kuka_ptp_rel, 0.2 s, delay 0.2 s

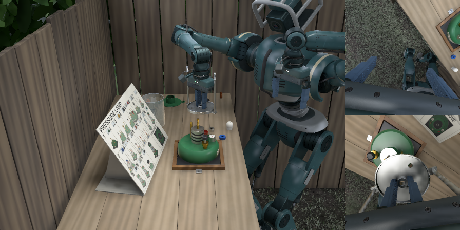R joints 111 28 -97 102 -72 89 65, 423 -75 213, 0 0 -100, 13 -99 0, 23. L joints -8 126 37 119 -46 93 -135, 314 273 332, 0 0 -100, 0 -100 0, 110. Torso joints 350. Base. Camera 1272 1048 881, -48 -75 -45, -83 55 -4

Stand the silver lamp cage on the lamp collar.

R: PTP_REL {A1 0.32, A2 -1.50, A3 -0.61, A4 -1.89, A5 0.12, A6 -0.45, A7 7.19}
R: GRIP(12.2)
